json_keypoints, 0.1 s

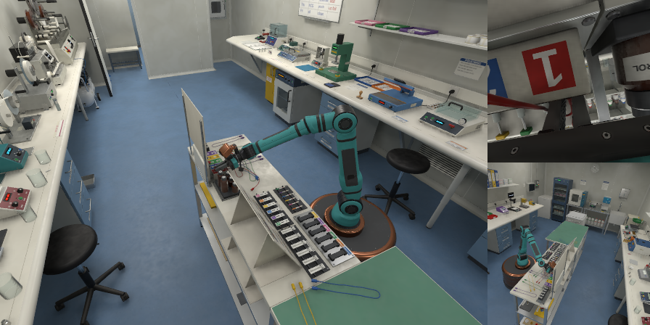R 844 -301 68, 96 7 -27, -7 100 0, 10. Camera 1104 882 981, -28 -76 -59, -94 35 -1
{"arm": {"points": [728.8, -309.1, 100.8, 845.0, -315.7, 67.9, 842.7, -285.4, 68.0]}}

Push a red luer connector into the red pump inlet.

{"arm": {"points": [728.7, -309.1, 102.1, 844.5, -310.7, 69.0, 843.0, -290.4, 69.0]}}
